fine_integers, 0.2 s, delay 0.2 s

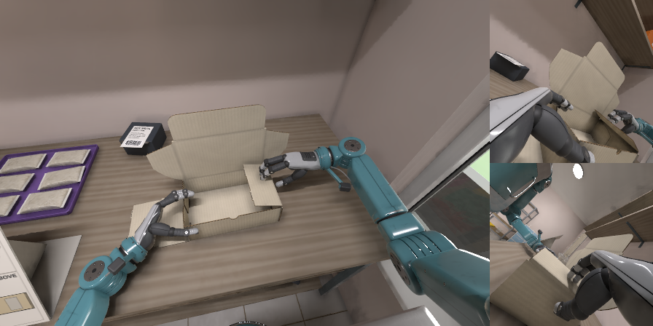R 486 -165 87, 8 66 -74, 9 74 67, 51, tips 15 14 125, 21 80 126, 3 80 126. L 433 70 74, 6 -99 -11, -98 -4 -19, 88, tips 15 3 125, 21 -96 127, 7 -104 125. Base. Head -11 48. Camera 147 -16 556, 66 -13 -74, -20 -98 0
48578,-16451,8670,1693,28931,11085,5103,1519,1396,12451,2110,7981,12551,332,8017,12563,43324,7023,7399,12450,-14130,13286,8783,1480,276,12451,2072,-9614,12654,664,-10400,12482,0,0,0,-1993,8341

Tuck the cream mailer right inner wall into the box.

48643,-15942,7669,1692,28948,11066,5065,1525,1389,12451,2107,7983,12552,427,7917,12513,43425,7007,7277,12496,-14009,13222,8236,1481,236,12552,2072,-9613,12580,414,-9729,12521,-1,-5,-3,-1979,8337
